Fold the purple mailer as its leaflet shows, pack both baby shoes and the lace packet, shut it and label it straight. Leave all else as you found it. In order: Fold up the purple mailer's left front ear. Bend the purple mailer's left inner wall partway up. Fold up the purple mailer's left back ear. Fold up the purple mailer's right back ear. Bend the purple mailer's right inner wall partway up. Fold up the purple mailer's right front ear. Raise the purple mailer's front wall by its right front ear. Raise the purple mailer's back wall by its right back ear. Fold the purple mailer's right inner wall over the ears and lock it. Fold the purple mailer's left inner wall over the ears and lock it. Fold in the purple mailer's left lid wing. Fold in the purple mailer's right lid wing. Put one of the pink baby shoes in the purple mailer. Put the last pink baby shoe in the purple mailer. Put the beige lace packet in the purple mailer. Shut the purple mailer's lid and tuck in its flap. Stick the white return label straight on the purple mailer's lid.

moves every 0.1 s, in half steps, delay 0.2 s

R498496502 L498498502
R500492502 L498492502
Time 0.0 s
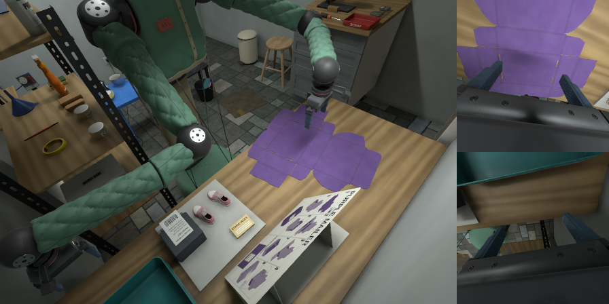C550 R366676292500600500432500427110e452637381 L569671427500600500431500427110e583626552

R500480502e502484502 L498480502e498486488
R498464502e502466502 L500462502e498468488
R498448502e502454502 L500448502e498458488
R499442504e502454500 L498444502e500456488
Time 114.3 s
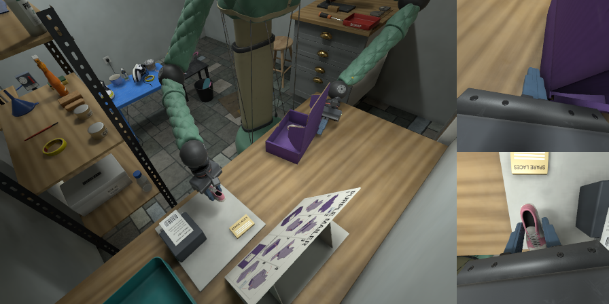C550 R468691361515598487438499421034e417639489 L582712442456564438418500558000e693613544

R584496573502498498500
R584494573
R583494571500498500500
R581496572500496500500
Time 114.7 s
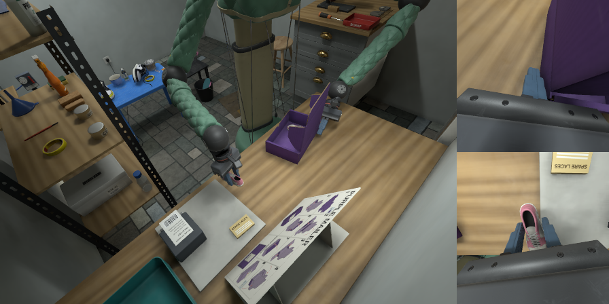C550 R486691376516598487439500421034e418645496 L582712442456564438418500558000e693613544

R584494573e532530516
R581494572e536530515
R582496576502498500500e536530515
R575494573
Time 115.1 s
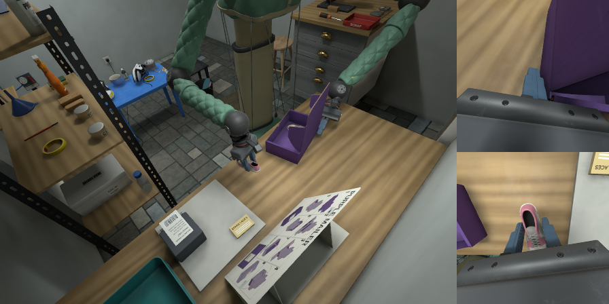C550 R504690391516598487441499420034e422651501 L582712442456564438418500558000e693613544

R575496579500498500500
R566496585500498500500
R563498594
R562496588500498500500
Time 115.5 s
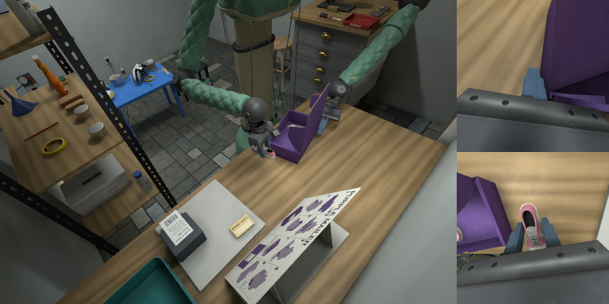C550 R519690407516598488442500419034e426656507 L582712442456564438418500558000e693613544

R569498584
R576498577e548532517
R580500574e556532516
R582500574e558532515
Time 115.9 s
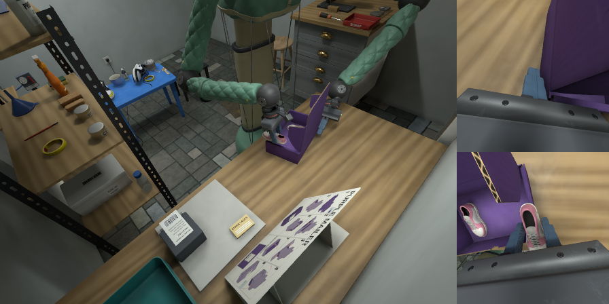C550 R534690424516598488442499418034e431661513 L582711442456564438418500558000e693613544

R576502567
R571520560
R559538543
R535562524
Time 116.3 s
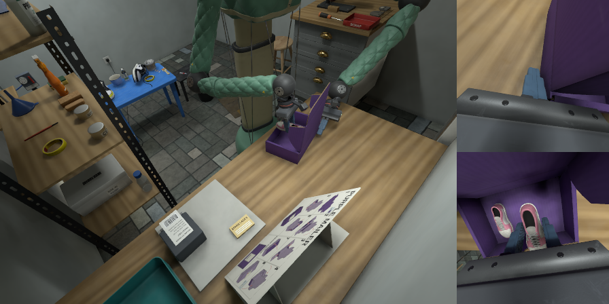C550 R550692438516598488442499418034e441667517 L582712442456564438418500558000e693613543

R516578511
R503578504500500498500
R500564502
R498542502
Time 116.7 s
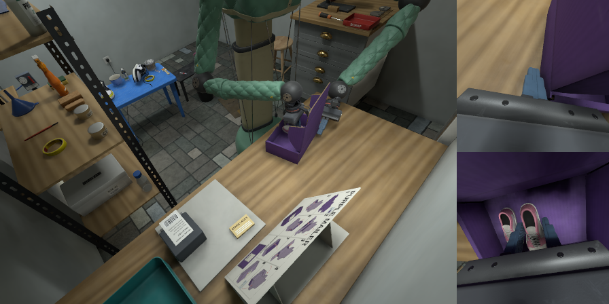C550 R555709441517598488442500418034e444670521 L582712442456564438418500558000e693613543

R500524502
R500508502
hold
hold
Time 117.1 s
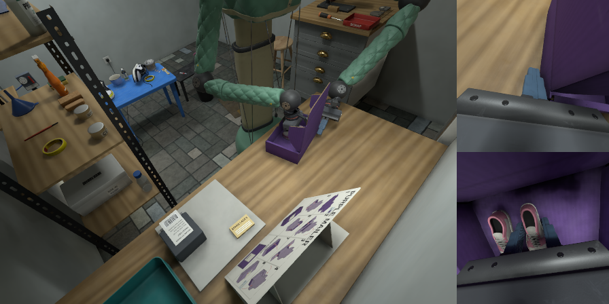C550 R556714441517598488442500418034e445670523 L582712442456564438418500558000e693613543

hold
hold
hold
R498498500
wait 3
R500498502500500500518
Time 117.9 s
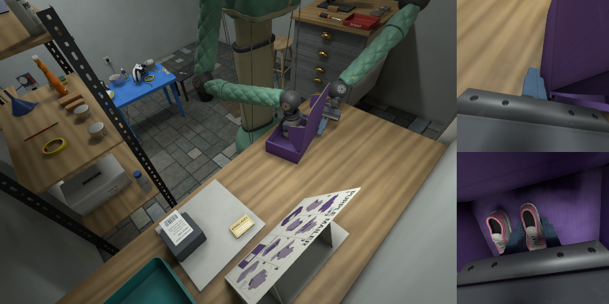C550 R555715441517598488442500418034e444670523 L582712442456564438418500558000e693613543

hold
hold
hold
R498488500
R498470500
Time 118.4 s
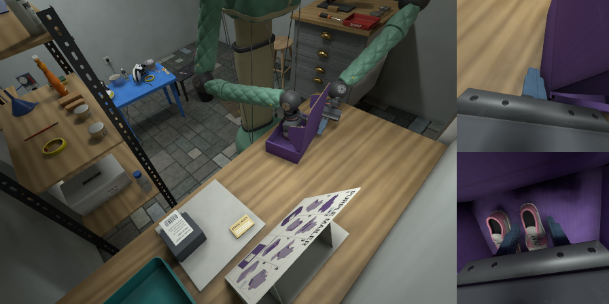C550 R555715441517598488442500418052e444670523 L582712442456564438418500558000e693613543

R496444503
R491418506
R469412506
R438426506
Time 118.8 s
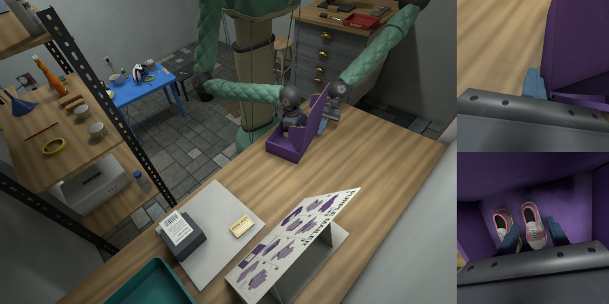C550 R554704441517598488442500418052e443669521 L582712442456564438418500558000e693613543

R422450487500494500500e447474488
R426472453500484500500e453468468
R433486428500478500500e462462450
R433488417500476500500e464458442
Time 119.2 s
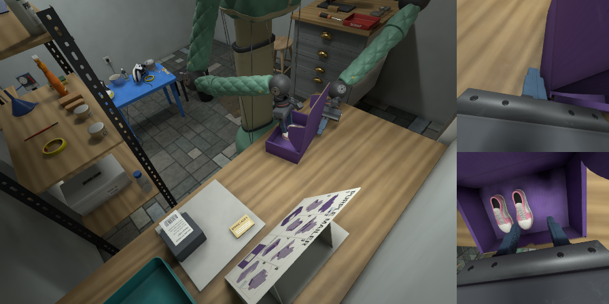C550 R541693438518598489447500415052e432664518 L582711443456564437418500558000e693613544

R435488417500474500500e468458443
R440488420500474500500
R443490419500474500500
R447496415500472500500
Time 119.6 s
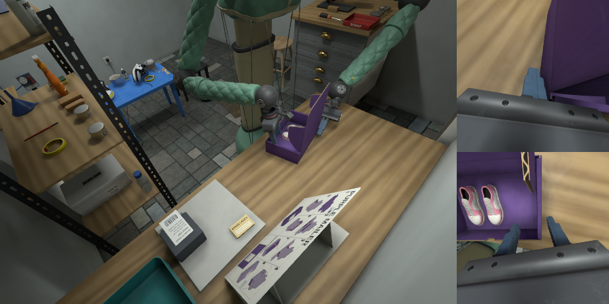C550 R527691420520598493463500407052e423655508 L582712442456564438418500558000e693613544

R452500412498470500500
R455500407498468500500
R458500410500468500500
R458496408500468500500e524472436
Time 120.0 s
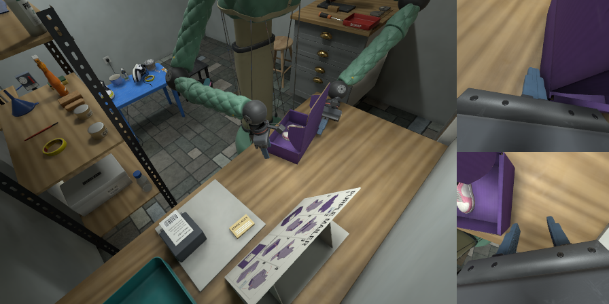C550 R516692401521598497485500401052e419646496 L582712442456564438418500558000e693613544

R458494408498466500500e530472435
R458496408498464500500
R458496408498464500500
R458494408498466500500
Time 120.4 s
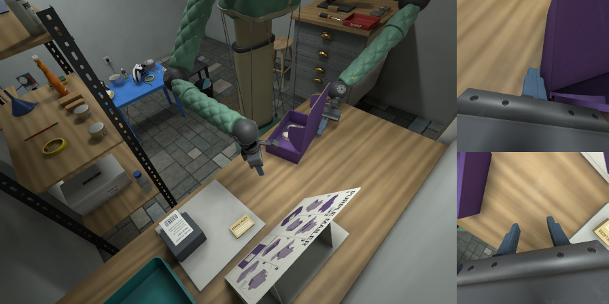C550 R506692380521598503510500401052e423639484 L582712442456564438418500558000e693613544

R460494410498466500500
R457494406498466500500
R460496410498466502500
R458494408498466502500
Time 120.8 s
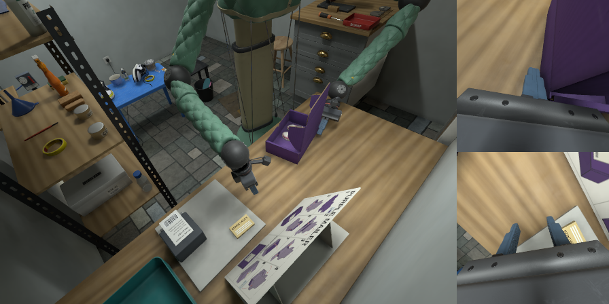C550 R497692360520598508535500406052e430631471 L582712442456564438418500558000e693613544

R458494408498466500500
R458496408498466500500
R468496429498472500500
R486494470498486502500
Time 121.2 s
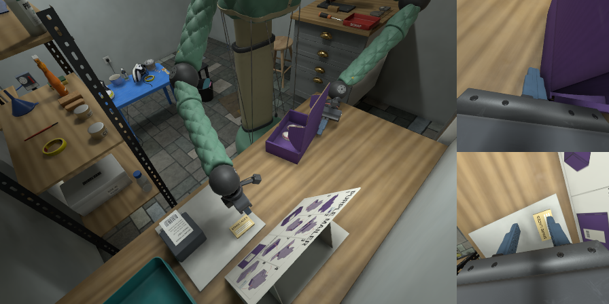C550 R487692340518598513558500418052e444621455 L582712442456564438418500558000e693613544

hold
hold
hold
R505536503498502500516
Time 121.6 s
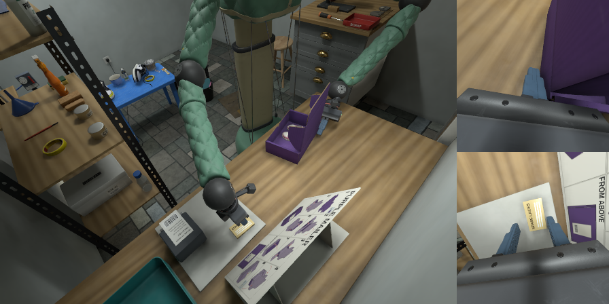C550 R485692336516598513563500422052e447617452 L582711442456564438418500558000e694613544

R509574502
R509588504
R503574504
R502552508
